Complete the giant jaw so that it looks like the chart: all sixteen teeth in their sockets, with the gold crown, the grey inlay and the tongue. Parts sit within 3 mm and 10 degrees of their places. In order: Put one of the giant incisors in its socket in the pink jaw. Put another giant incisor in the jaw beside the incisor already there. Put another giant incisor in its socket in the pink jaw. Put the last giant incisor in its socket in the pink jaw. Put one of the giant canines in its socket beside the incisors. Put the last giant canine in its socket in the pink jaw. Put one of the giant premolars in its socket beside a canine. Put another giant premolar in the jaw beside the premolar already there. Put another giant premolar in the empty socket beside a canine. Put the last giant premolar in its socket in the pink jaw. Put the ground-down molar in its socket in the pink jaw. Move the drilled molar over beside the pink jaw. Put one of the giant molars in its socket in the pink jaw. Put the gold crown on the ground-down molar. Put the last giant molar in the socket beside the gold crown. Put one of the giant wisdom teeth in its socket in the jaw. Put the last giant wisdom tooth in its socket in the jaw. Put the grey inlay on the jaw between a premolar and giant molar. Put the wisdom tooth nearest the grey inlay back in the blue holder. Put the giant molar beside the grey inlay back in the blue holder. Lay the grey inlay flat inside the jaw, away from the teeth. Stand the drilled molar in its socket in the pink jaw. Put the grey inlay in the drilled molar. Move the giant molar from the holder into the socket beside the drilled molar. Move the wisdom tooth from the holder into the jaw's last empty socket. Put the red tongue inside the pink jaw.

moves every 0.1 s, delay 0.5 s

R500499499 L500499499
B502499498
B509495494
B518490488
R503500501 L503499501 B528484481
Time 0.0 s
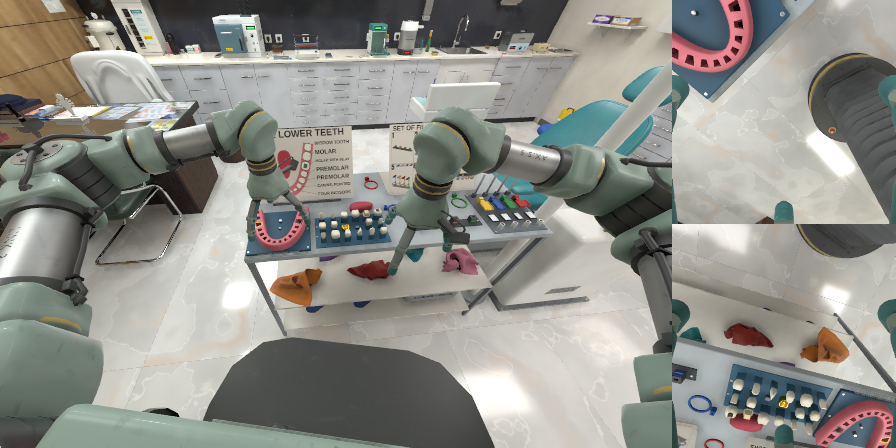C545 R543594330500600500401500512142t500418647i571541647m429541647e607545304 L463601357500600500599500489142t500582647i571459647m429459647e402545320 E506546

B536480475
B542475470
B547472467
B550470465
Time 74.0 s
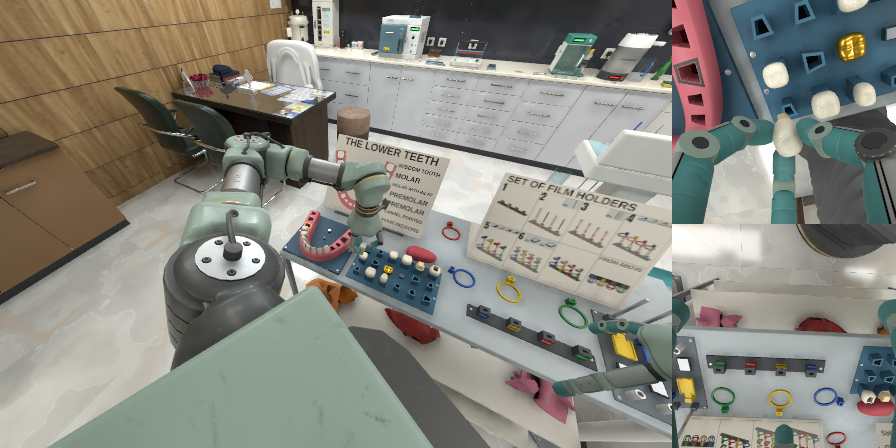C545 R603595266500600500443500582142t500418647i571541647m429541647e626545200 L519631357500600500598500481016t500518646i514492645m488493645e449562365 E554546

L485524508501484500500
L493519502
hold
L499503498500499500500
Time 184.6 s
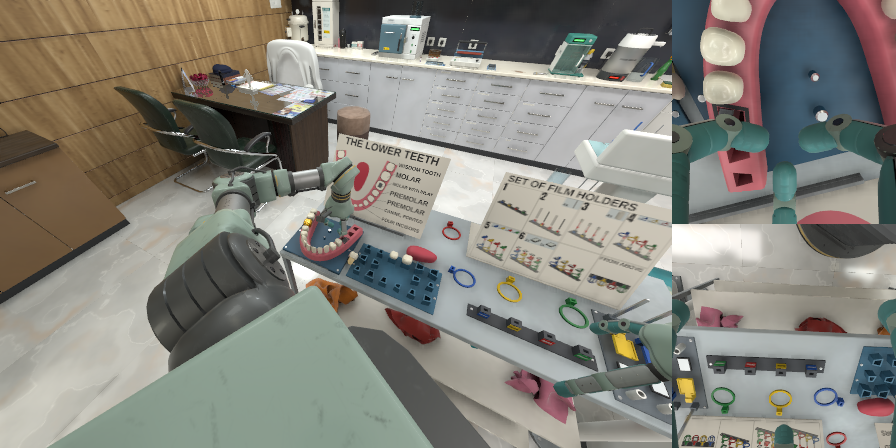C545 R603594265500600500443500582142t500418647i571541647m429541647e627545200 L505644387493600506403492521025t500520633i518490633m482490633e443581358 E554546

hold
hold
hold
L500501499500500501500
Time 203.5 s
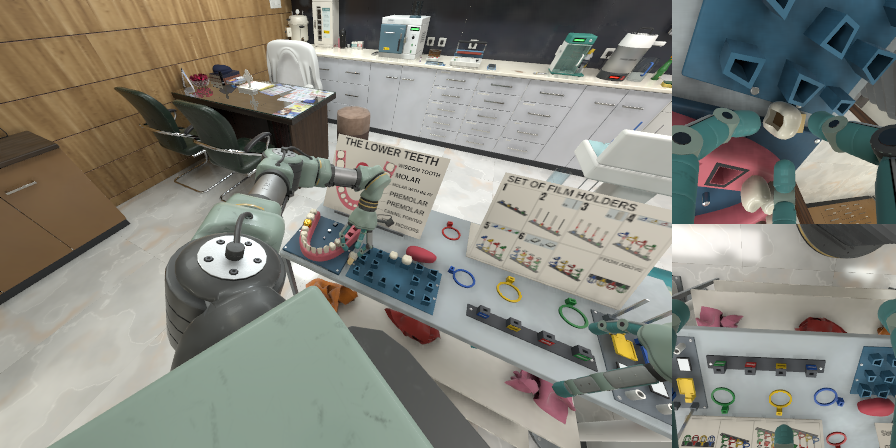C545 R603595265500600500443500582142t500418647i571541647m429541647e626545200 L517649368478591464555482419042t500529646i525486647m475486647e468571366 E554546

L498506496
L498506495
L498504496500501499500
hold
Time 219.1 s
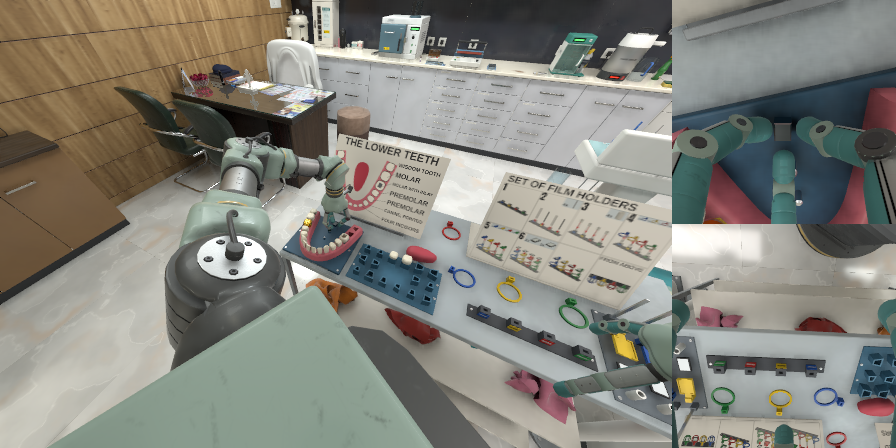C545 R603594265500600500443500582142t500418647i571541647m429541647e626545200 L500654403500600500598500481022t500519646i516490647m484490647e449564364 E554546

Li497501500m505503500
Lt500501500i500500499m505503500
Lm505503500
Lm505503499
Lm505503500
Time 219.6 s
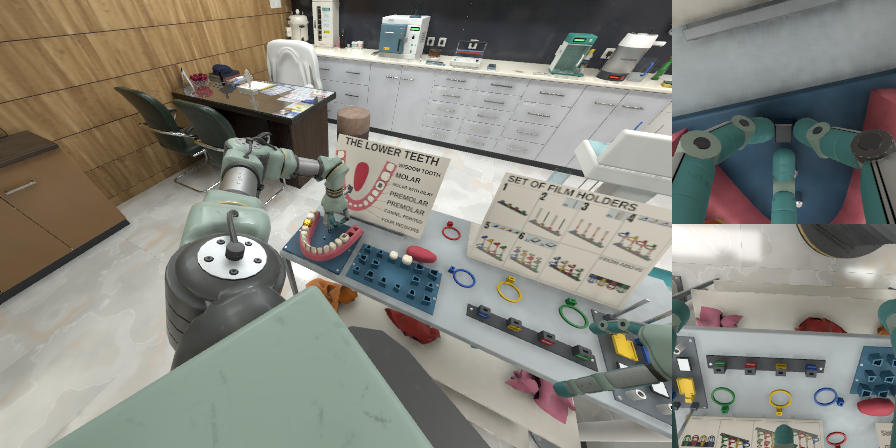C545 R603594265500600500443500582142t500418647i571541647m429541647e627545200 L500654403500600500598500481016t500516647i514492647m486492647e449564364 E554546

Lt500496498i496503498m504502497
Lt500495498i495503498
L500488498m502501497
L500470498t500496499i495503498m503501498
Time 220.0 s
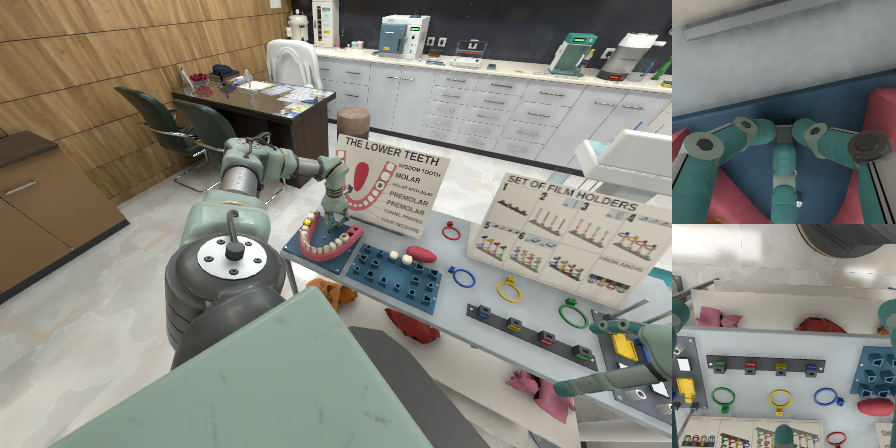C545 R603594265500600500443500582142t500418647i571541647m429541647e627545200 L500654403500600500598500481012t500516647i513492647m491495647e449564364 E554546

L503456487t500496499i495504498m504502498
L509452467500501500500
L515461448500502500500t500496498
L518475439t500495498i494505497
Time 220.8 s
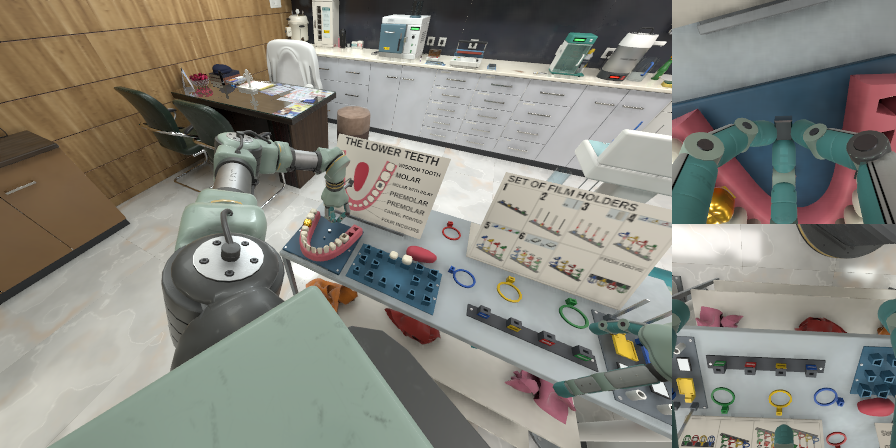C545 R603594265500600500443500582142t500418647i571541647m429541647e626545200 L501644400500600500598500481007t500515646i512492646m495497645e446560363 E554546

hold
L500499496
hold
hold
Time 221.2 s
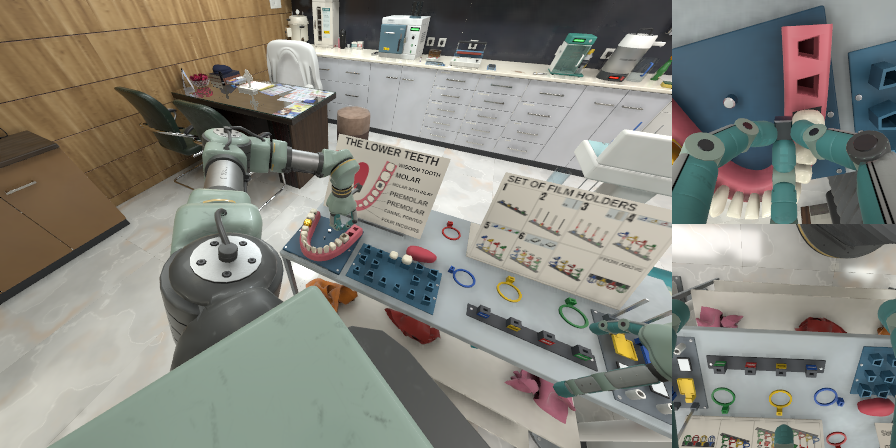C545 R603594266500600500443500582142t500418647i571541647m429541647e627545200 L506639383500600501598500479007t500514646i511492646m495497645e442558363 E554546

hold
L500500499500502500500
L500502499500505500500
L500504499500506500500
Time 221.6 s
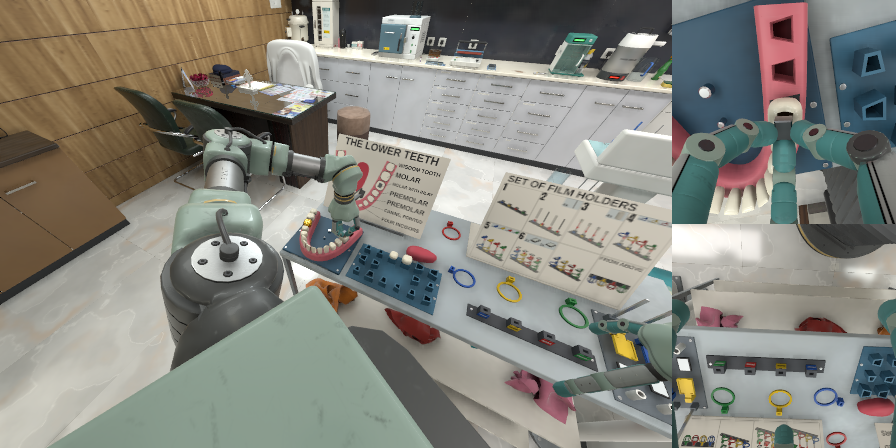C545 R603594266500600500443500582142t500418647i571541647m429541647e627545200 L508639378500600500598500479006t500514646i511492646m495497645e442558363 E554546

L500505498
L499506498i493507495m505502498
L500506498
L499506498
L500506498
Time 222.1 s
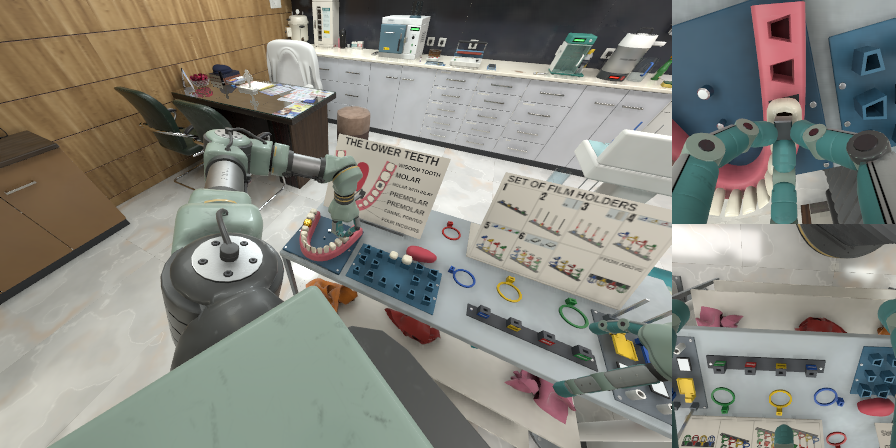C545 R603594266500600500443500582142t500418647i571541647m429541647e627545200 L508640378500600500597500476006t500514646i511492646m495497645e442558363 E554546

L499498499
Lm504502498
hold
L500498499
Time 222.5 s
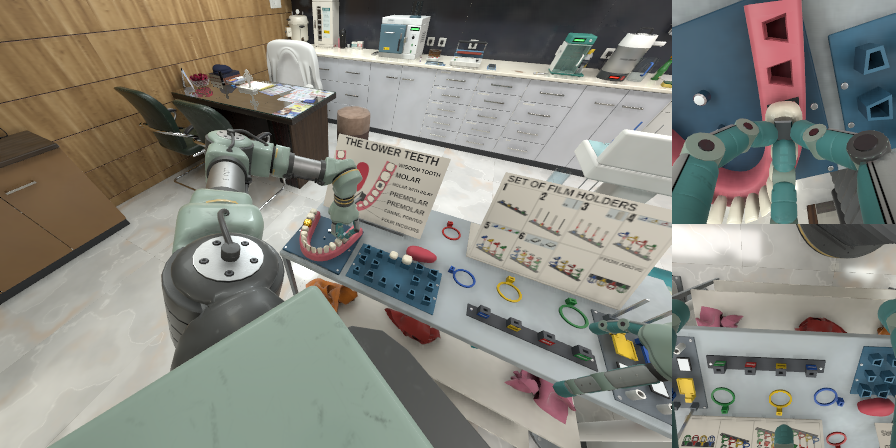C545 R603594266500600500443500582142t500418647i571541647m429541647e627545200 L508642378500600500596500473006t500514646i511492646m495497646e443559363 E554546

hold
hold
Lt500497499i496504498m502501499
Lt500499500i499500500m501500500
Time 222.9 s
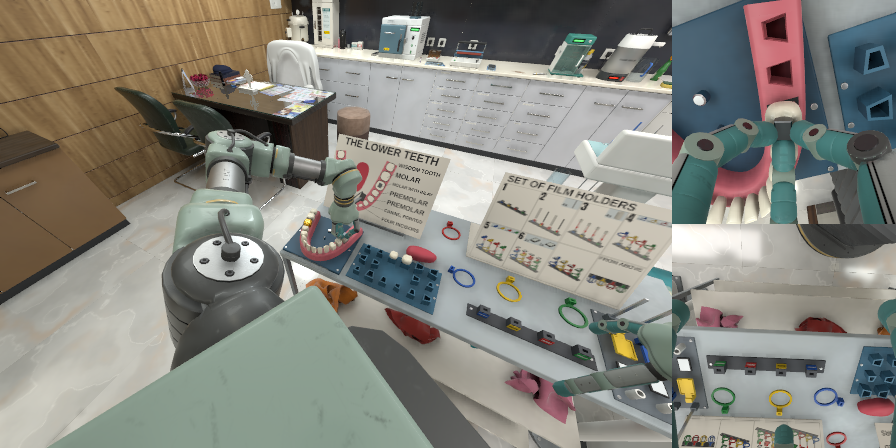C545 R603594266500600500443500582142t500418647i571541647m429541647e627545200 L508642379500600500596500473006t500514646i511492646m495497646e443559363 E554546

Lt500501500i501499500m499499500
Lt500503500i502499500m498499500
Li503499500m497498500
Lt500502500
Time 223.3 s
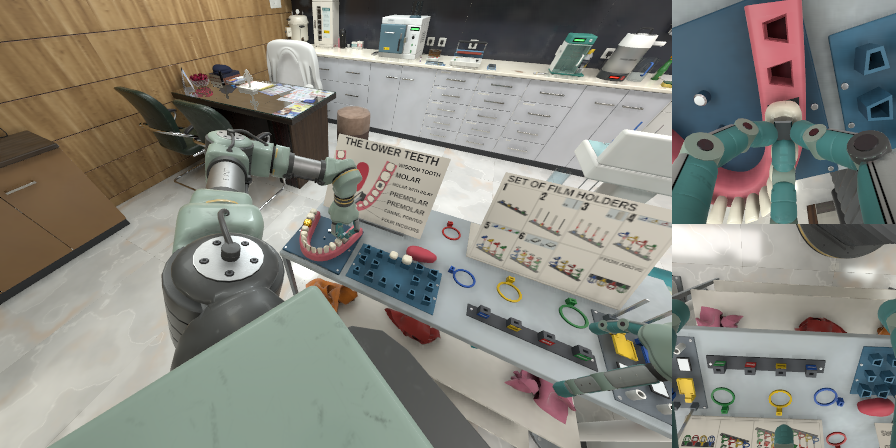C545 R603594265500600500443500582142t500418647i571541647m429541647e627545200 L508642378500600500596500473006t500514646i511492646m495497646e443559363 E554546

Lt500502500i502499500m498499500
Lt500499500
hold
hold
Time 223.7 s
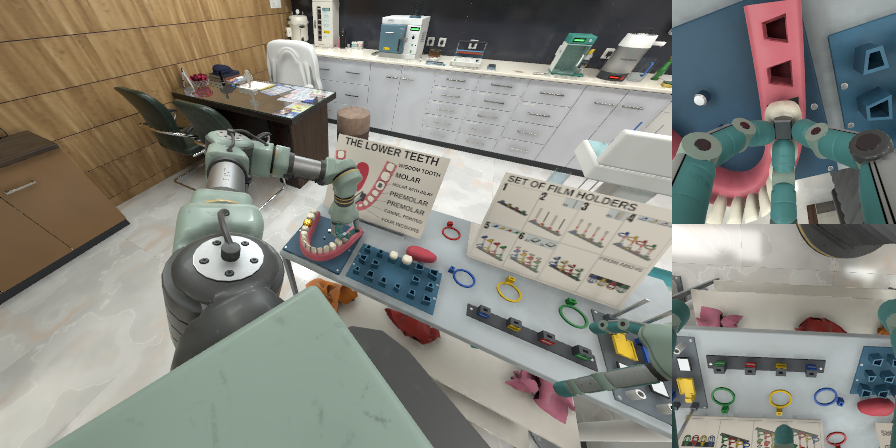C545 R603594266500600500443500582142t500418647i571541647m429541647e627545200 L508642378500600500596500473010t500516646i513491646m494496646e443559363 E554546

L499494498
L500489499
L503489503i499501500m497499500
L507492506t500501500m494497500
L507497506i500501500
Lm495497500
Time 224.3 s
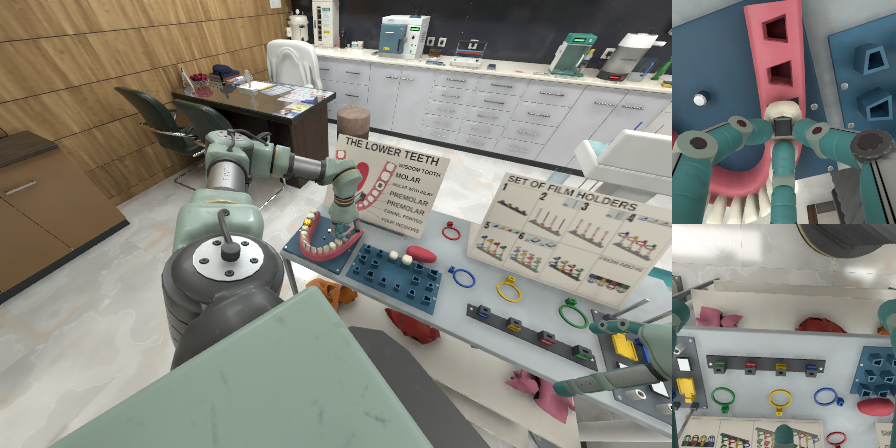C545 R603594266500600500443500582142t500418647i571541647m429541647e626545200 L508642378500600500596500473014t500517646i515490646m492495646e443559363 E554546

L503501501m497498501
L501502499
L500504499
L499504498
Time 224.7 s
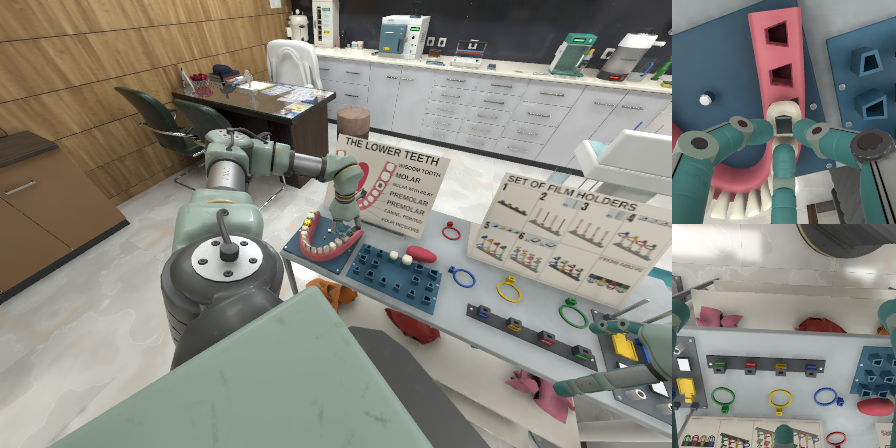C545 R603594266500600500443500582142t500418647i571541647m429541647e627545200 L509640380500600500596500473016t500517646i514490646m488493646e443558363 E554546

hold
hold
hold
hold
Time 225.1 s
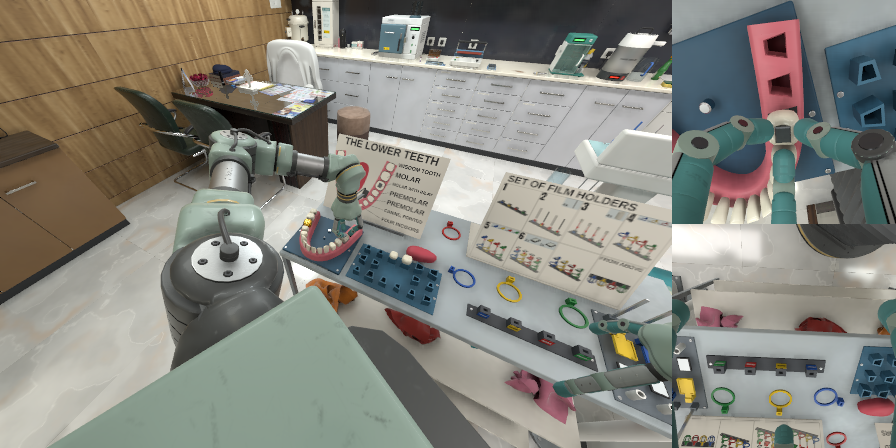C545 R603594265500600500443500582142t500418647i571541647m429541647e626545200 L510640380500600500596500473019t500517646i515491646m485491647e444559363 E554546

L500496499
L499493498
L496493495
L492494491
L492497491
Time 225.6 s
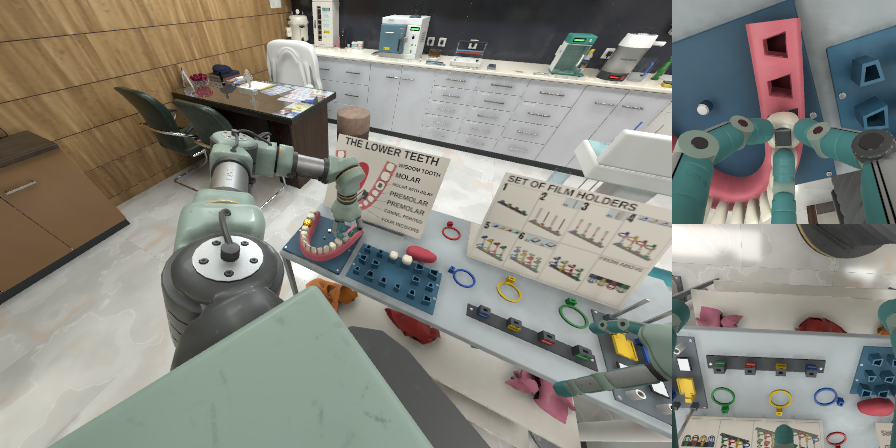C545 R603594265500600500443500582142t500418647i571541647m429541647e626545200 L510641380500600500596500473019t500517646i515491646m484491647e445559363 E554546

hold
hold
hold
hold
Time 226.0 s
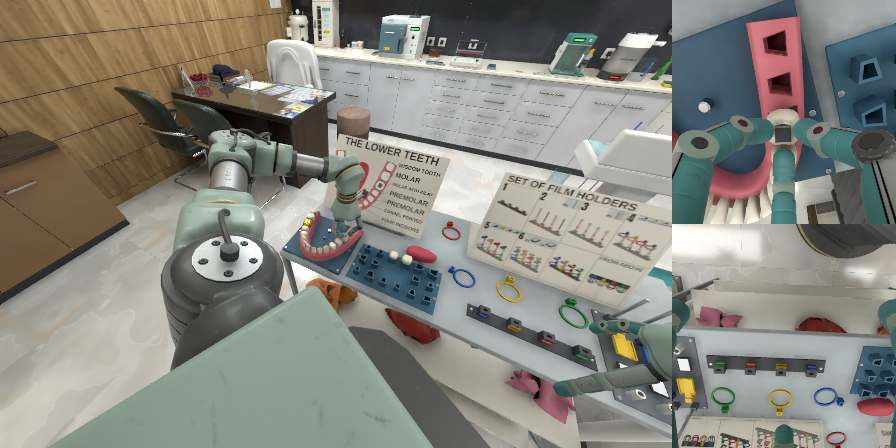C545 R603594265500600500443500582142t500418647i571541647m429541647e626545200 L509640380500600500596500473019t500517646i515491646m484491647e444559363 E554546

L514491494500502500500t500509500i508496500m493496500
L530485487500504500500t500510500i509495500m492495500
L553484478500506500500
L570489472500508500500m496498500
L581495467500509500500
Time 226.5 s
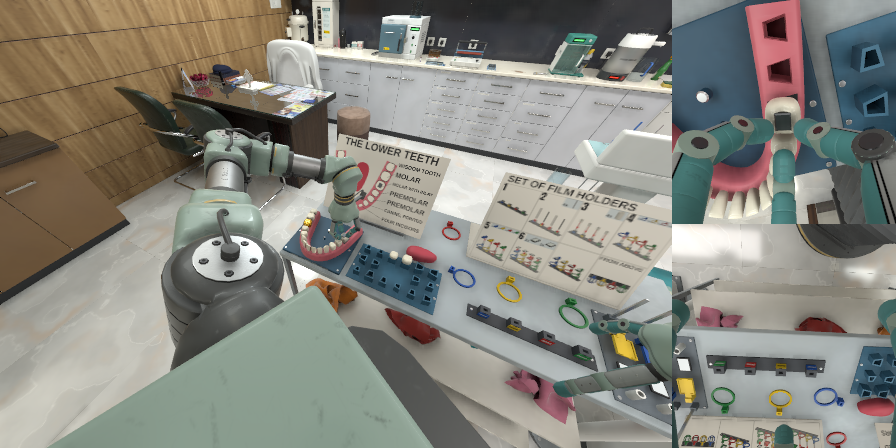C545 R603594266500600500443500582142t500418647i571541647m429541647e627545200 L508640378500600500596500473019t500517646i515491646m484491647e442559363 E554546

L586497466500510500500
L586499465500510500500
L582502467501510500500
L569514471501509500500
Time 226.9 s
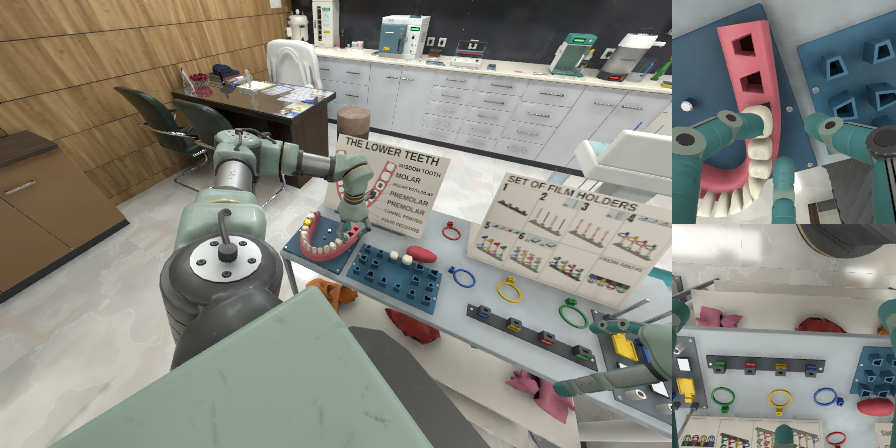C545 R603594265500600500443500582142t500418647i571541647m429541647e627545200 L517637375500600500595500470037t500527646i523486646m477487647e448559364 E554546

L552525477
L532533486500504499500
L515533492
L505524497
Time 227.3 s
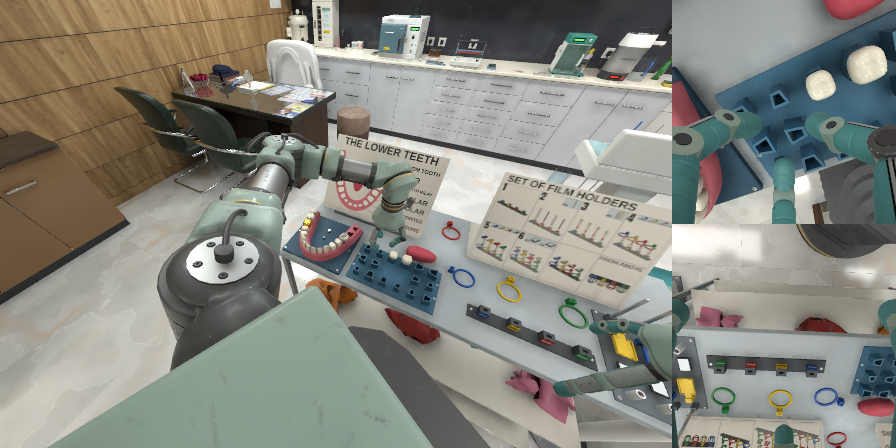C545 R603594265500600500443500582142t500418647i571541647m429541647e626545200 L543637365500600499592500460039t500527646i524486646m476486647e470563367 E554546

hold
hold
hold
hold
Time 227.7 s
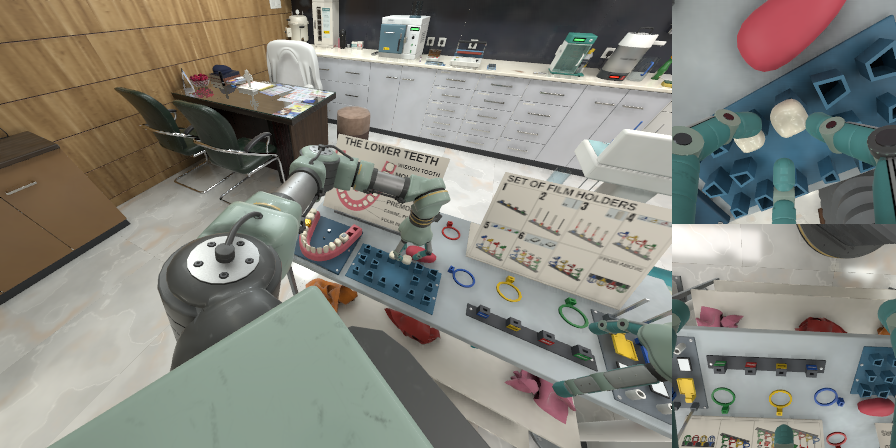C545 R602594266500600500443500582142t500418647i571541647m429541647e626545200 L559644358499600500589501454039t500527646i524486646m476486647e490569365 E554546

Lt500497500i497502500m504502500
L499499499t500496500
Lt500496500i497502500m505503500
Lt500496500i496502500m505503500
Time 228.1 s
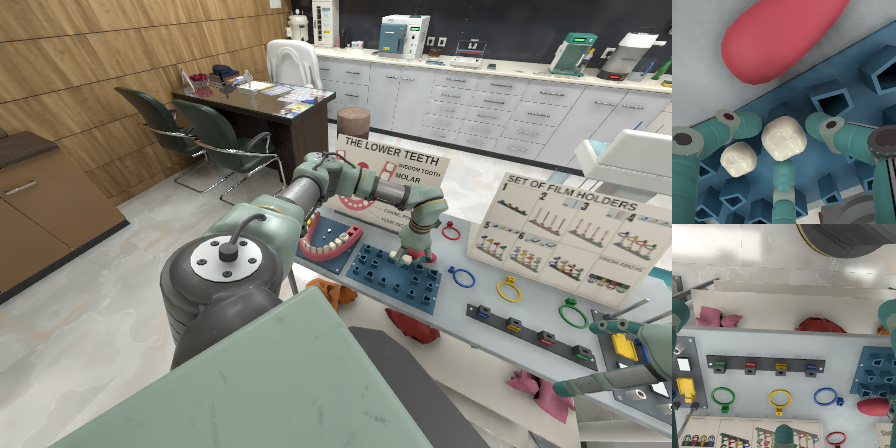C545 R602594265500600500443500582142t500418647i571541647m429541647e626545200 L560649358500600500588500453039t500527646i524486646m476486647e491572364 E554546

L499499499t500496500i496502500m505503500
Lt500499500i499500500m502501499
Lt500496498i494503497m507504496
Lt500492496i489506494m512507493
L499496499t500490495i486508493m514508492
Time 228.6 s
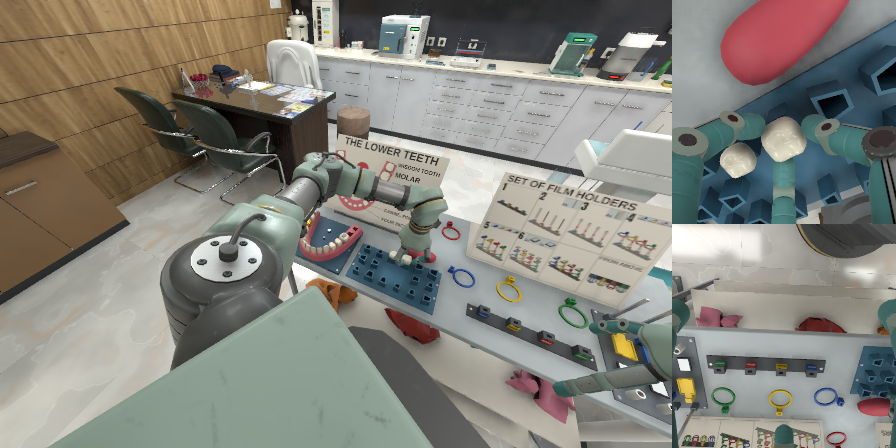C545 R602594265500600500443500582142t500418647i571541647m429541647e626545200 L560649358500600500588500453031t500523646i521488646m480488647e491572364 E554546

L499482499i487507494m514507493
L496467501500497500500m513507494
L485459508500488500500
L471460516500476500500
L459471523500466500500
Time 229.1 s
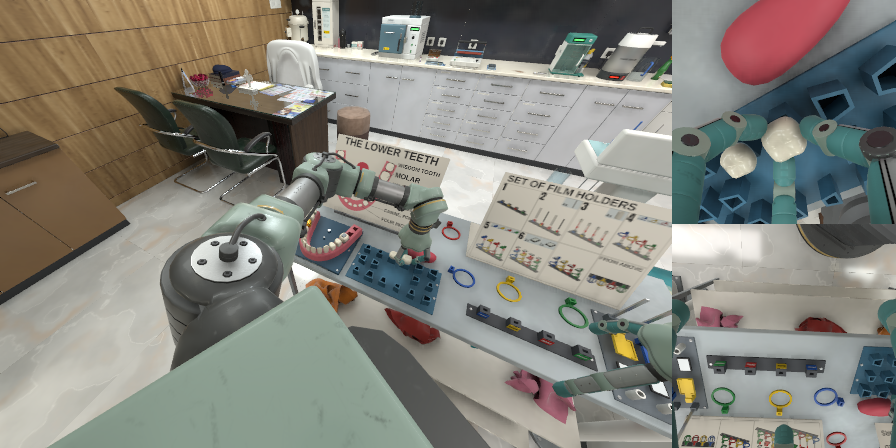C545 R602594265500600500443500582142t500418647i571541647m429541647e626545200 L560649358500600500588500453028t500522646i520489646m482490646e491572364 E554546

L452483528500459500500
L448492530500457501500
L447497531500455501500
L447498531500455501500
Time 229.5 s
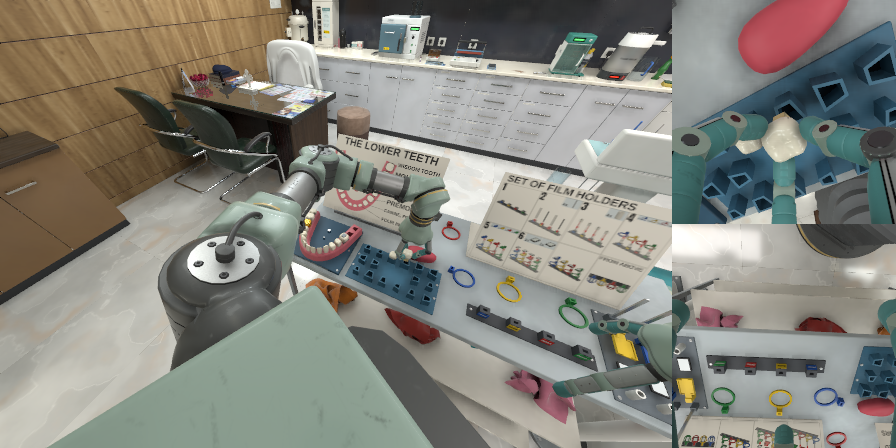C545 R602594265500600500443500582142t500418647i571541647m429541647e626545200 L558641359500600500591500458027t500521646i520489646m482490646e489569365 E554546

L447498530500455500500
L449498530500457500500
L451498528501459500500
L456500525501463501500
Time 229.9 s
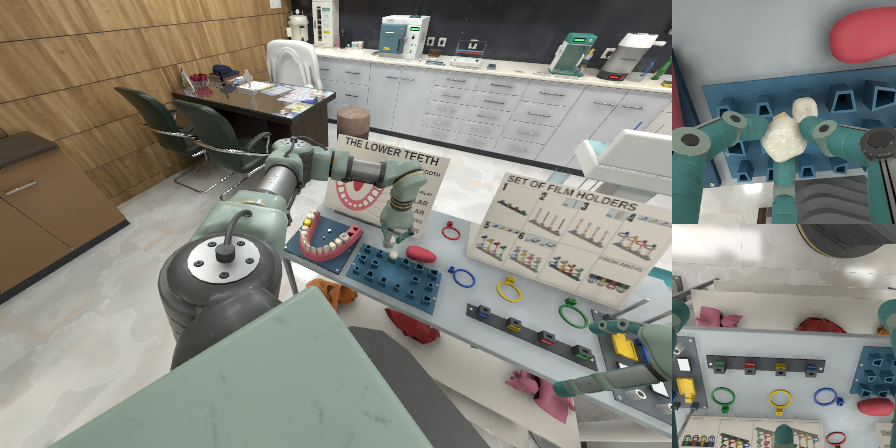C545 R602594265500600500443500582142t500418647i571541647m429541647e626545200 L544635368500600500600500499027t500521646i520489646m482490646e476565367 E554546

L462503521501468501500
L471508516500476500500
L480512511500483500500
L488510506
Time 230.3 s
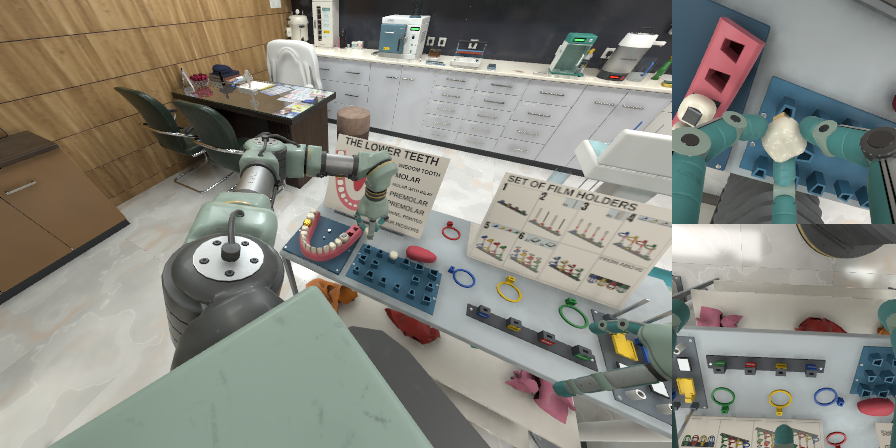C545 R603594265500600500443500582142t500418647i571541647m429541647e626545200 L528635378500600500589500545027t500521646i520489646m482490646e460564366 E554546

hold
L498501500501498500500
hold
hold
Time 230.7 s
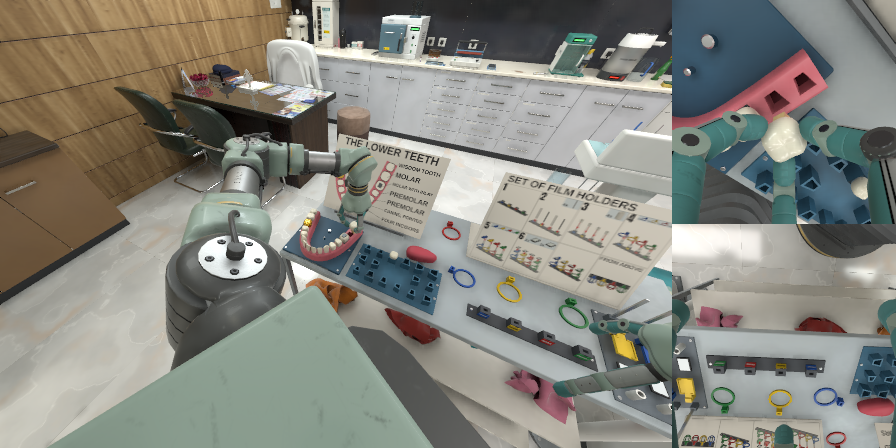C545 R603594265500600500443500582142t500418647i571541647m429541647e627545200 L517637385500600500569500572027t500521646i520489646m482490646e451563365 E554546

L500498498500500500500
hold
L500500498501499499500
L500502498502498499500
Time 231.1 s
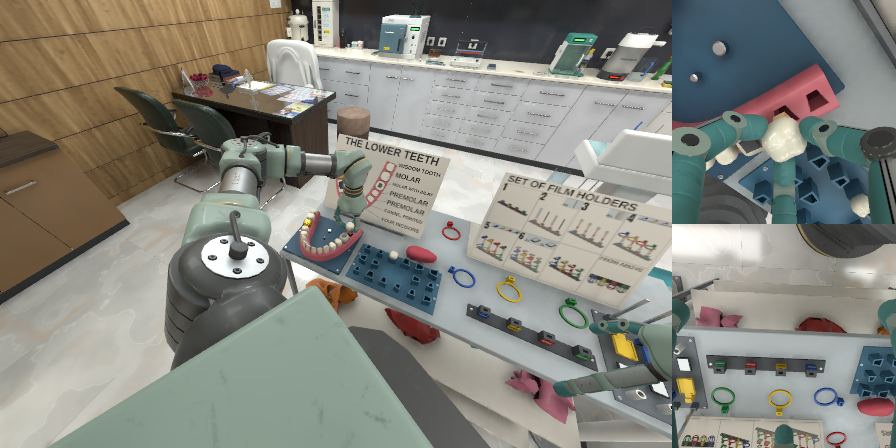C545 R603594265500600500443500582142t500418647i571541647m429541647e626545200 L514640386500600500565500576027t500521646i520489646m482490646e449564364 E554546

L500507498i486506494
L500510498
L500513499
L500513499
L500511499
